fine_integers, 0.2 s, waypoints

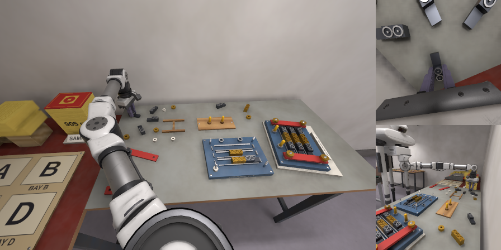R 912 208 23, 0 -1 -100, -93 37 -1, 20. Base. Camera 250 -12 552, 70 -11 -71, -15 -99 0
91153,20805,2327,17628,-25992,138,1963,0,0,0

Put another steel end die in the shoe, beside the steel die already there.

91159,20804,2925,17627,-25988,144,1165,-16,10,0
